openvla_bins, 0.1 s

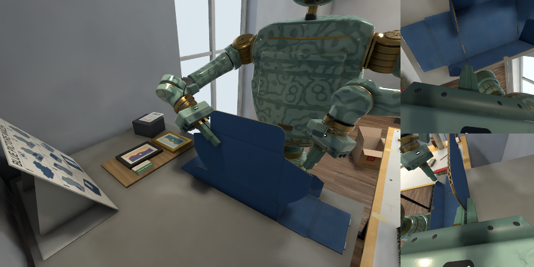R 47 20 551, 65 73 -21, -65 39 -65, 3. L 313 89 567, -22 82 53, -32 -58 75, 0. Base. Camera 474, -5 -88 -48

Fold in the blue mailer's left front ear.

128 128 128 128 128 128 0 136 123 135 126 141 132 1 128 128 128
